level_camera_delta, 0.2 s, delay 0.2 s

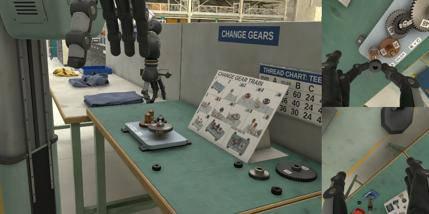R -67 28 403, 0 100 0, 28 0 96, 126, tips 0 -75 145, 23 74 147, 0 74 147, -23 74 147. L -40 310 1345, -1 100 0, -52 0 -85, 21, tips 0 20 144, 23 -78 145, 0 -19 146, -23 -81 144. Base. Camera 450, 0 25 97, 100 -2 0

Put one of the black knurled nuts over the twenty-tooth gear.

R500500500500500500500 L501511504501496500485t500477490i500500500m500534482r500500500 B500500500
